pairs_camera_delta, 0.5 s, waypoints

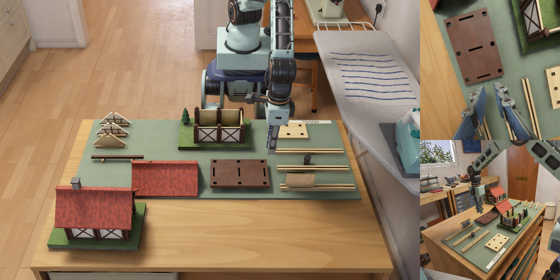R 192 18 1395, -2 74 67, 2 -67 74, 20. Base. Camera 1069, 0 -75 -66

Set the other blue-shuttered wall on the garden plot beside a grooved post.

position x=+92 y=+68 z=-27 rotation rx=-0.5 ry=+0.1 rz=-0.2 | base forward=+0 left=+0 turn_left=+0.0
